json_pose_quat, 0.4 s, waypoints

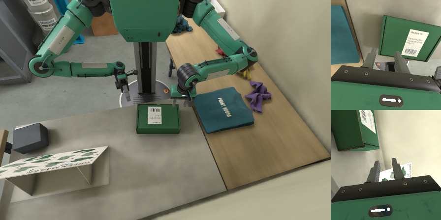R 425 -126 126, 96 25 -9, 9 2 100, 30. L 541 137 202, 0 -1 -100, -10 -99 1, 46. Base. Camera 957 -41 863, -50 13 -85, 13 99 8
{"right": {"position": [0.425, -0.126, 0.126], "rotation": [0.412, 0.454, 0.583, 0.533], "gripper": 0.030}, "left": {"position": [0.541, 0.137, 0.202], "rotation": [0.004, 0.999, -0.052, -0.001], "gripper": 0.046}, "base": [0.000, 0.000, 0.000]}

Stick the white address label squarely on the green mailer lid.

{"done": true}
